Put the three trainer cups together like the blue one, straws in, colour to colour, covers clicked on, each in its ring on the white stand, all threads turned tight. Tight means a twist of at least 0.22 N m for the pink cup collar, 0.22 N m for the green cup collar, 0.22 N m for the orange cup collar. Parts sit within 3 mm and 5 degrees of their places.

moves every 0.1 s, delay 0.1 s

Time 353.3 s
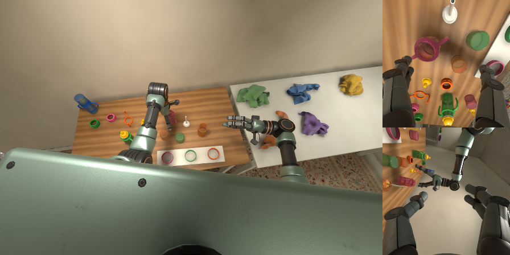C566 R543642321401499512498404473072t500455645i512544646m488544646e582623240 L468682349500600500529500404126t500575646i512426647m488426646e453622271

B508548507
B509557507
B510563508
B510565508
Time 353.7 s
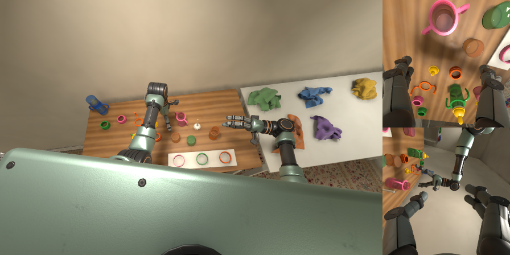C566 R543642321401499512497404473072t500455645i512544646m488544646e582623239 L468682349500600500529500404126t500575646i512426647m488426646e452622271

B510564508
B510560508
B509552507
B507544506
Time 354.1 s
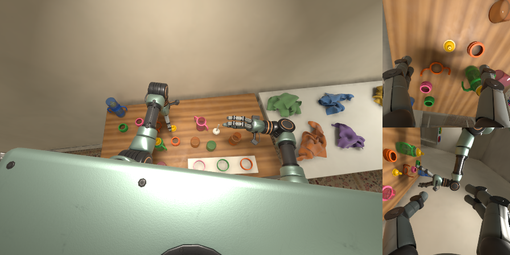C566 R544642321401500512497404473072t500455645i512544646m488544646e587623238 L469682349500600500529500404126t500575646i512426647m488426646e458622270

B505533504
B504521503
B502509502
hold
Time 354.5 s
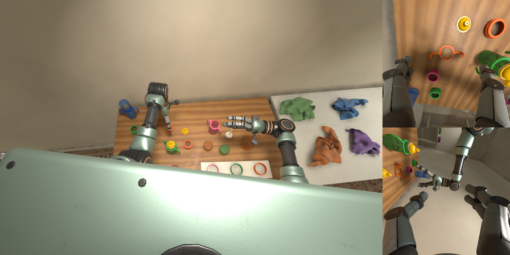C566 R545642320401500512497404473072t500455645i512544646m488544646e588623238 L470682349501600500529500404126t500575646i512426647m488426646e459622270

hold
hold
hold
hold
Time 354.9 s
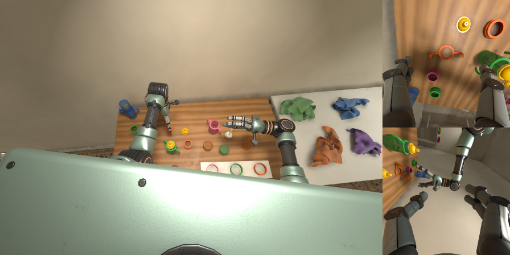C566 R543642321401499512497404473072t500455645i512544646m488544646e585623238 L468682349500600500529500404126t500575646i512426647m488426646e456622271

L497510500
L499518499
L500525498
L500528498
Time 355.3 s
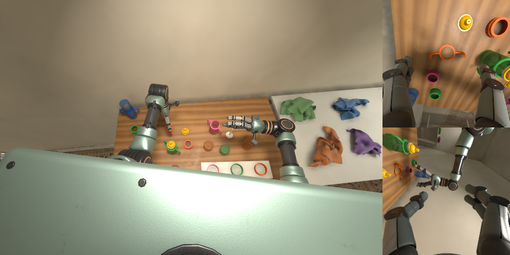C566 R544642321401500512497404473072t500455645i512544646m488544646e586623238 L469686349500600500529500404126t500575646i512426647m488426646e457622270

L499527498
L498521498
L498512499
L499504499
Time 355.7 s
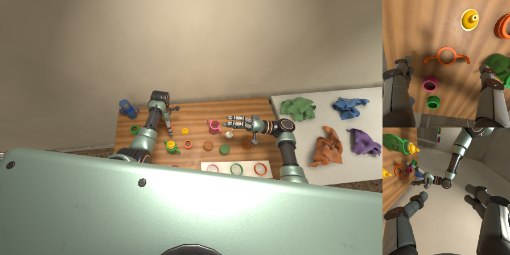C566 R544642321401499512497404473072t500455645i512544646m488544646e586623238 L468697348500600500529500404126t500575646i512426647m488426646e455621272

hold
hold
hold
hold
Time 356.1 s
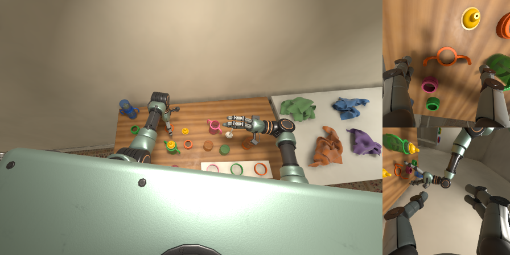C566 R544642321401499512497404473072t500455645i512544646m488544646e586623238 L468697349500600500529500404126t500575646i512426647m488426646e455621272

L500501500
hold
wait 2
L501504499
L501509499
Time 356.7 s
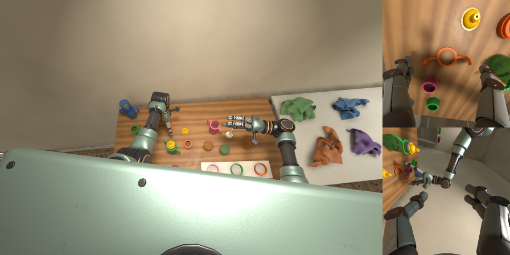C566 R544642321401499512497404473072t500455645i512544646m488544646e586623238 L468697349500600500529500404126t500575646i512426647m488426646e455621272

L501516499
L501521499
L500520499
L499515499
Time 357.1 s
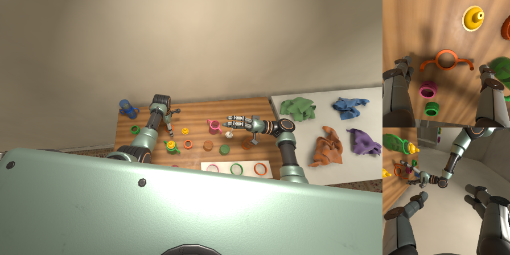C566 R544642321401500512497404473072t500455645i512544646m488544646e586623238 L469704348500600500529500404126t500575646i512426647m488426646e456620275

L499508499
hold
hold
L500502499
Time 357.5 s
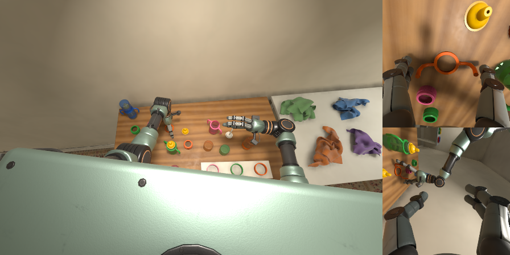C566 R544642321401499512497404473072t500455645i512544646m488544646e586623238 L469707348500600500529500404126t500575646i512426647m488426646e456620275

L500503500500501500500t500496500i500504500m500505500
L499503500t500488500i500512500m500512500
L499502500t500496501i500502501m500502501
Lt500500499i500500499m500501499
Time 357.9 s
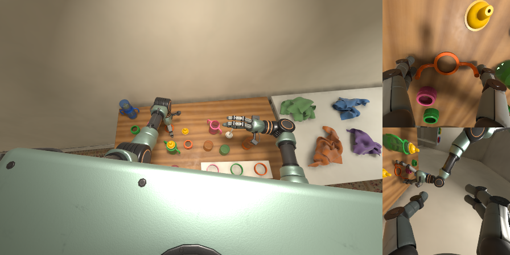C566 R544642321401499512497404473072t500455645i512544646m488544646e586623238 L469708349500600500528500404117t500568646i512434647m488434647e456620276

Lt500503499i500503499m500499500
Lt500502499i500503499m500499500
Li500504500m500498500
Lt500497500i500500501m500503500
Lt500492502i500503501m500507501
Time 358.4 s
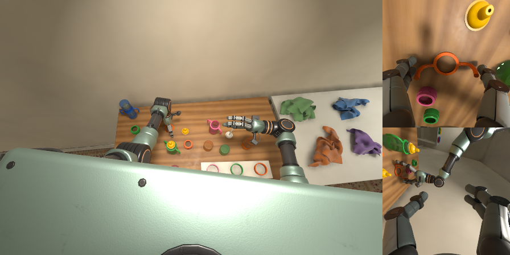C566 R544642321401499512497404473072t500455645i512544646m488544646e586623238 L469708349500600500528500404121t500571645i512436647m488431647e456620276

Lt500494500i500502500m500505500
Lt500499500i500499499m500499500
Lt500497501i500501500m500503501
Lt500495502m500506502
R499501499 Li500503501m500507502
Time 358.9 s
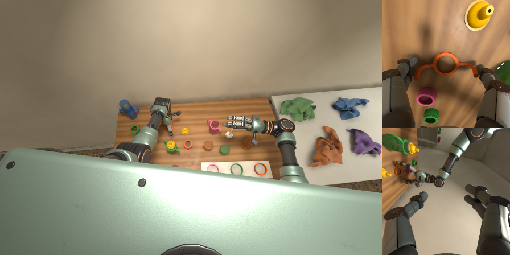C566 R544642321401499512497404473072t500455645i512544646m488544646e586623238 L469708349500600500528500404115t500567646i512437647m488433647e456620276

R495502500 L500497499t500495501
R488503501 L501492498500500498500m500507501
R479504502 L504485496499502493500
R471505502 L508478493498504487500i500501500
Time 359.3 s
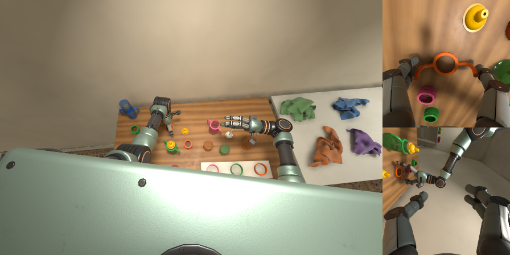C566 R540643321401499512497404473072t500455645i512544646m488544646e584624238 L469705348502600500528499404113t500566646i512439648m488434647e455620275

R467506503501500499500 L514470490498506479500
R467506504 L519463486498509473500
R475504503 L525459483499513468500
R484502501 L530459481501516466500
